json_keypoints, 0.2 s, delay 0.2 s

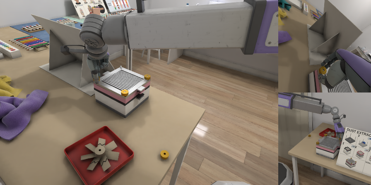R 809 114 879, -2 0 -100, 71 -70 -1, 26, tips 15 27 122, 24 67 123, 6 68 123, -8 28 65, -17 31 56. Base. Camera 391 517 1216, 40 -71 -58, -85 -52 5
{"arm": {"points": [810.5, 114.7, 999.2, 792.5, 130.4, 879.4, 824.9, 98.5, 879.0], "thumb": [14.8, 26.9, 121.6], "index": [24.1, 67.1, 122.8], "middle": [5.6, 67.7, 123.3], "ring": [-7.6, 28.1, 65.1], "little": [-17.1, 30.7, 56.5]}, "base": [0.0, 0.0, 0.000]}

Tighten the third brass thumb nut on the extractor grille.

{"arm": {"points": [808.3, 114.0, 998.7, 781.9, 112.5, 878.8, 833.5, 114.9, 878.5], "thumb": [14.7, 24.4, 121.7], "index": [24.2, 70.4, 122.8], "middle": [6.6, 70.4, 122.6], "ring": [-8.3, 31.1, 76.6], "little": [-17.7, 31.5, 64.7]}, "base": [0.0, -0.1, 0.000]}
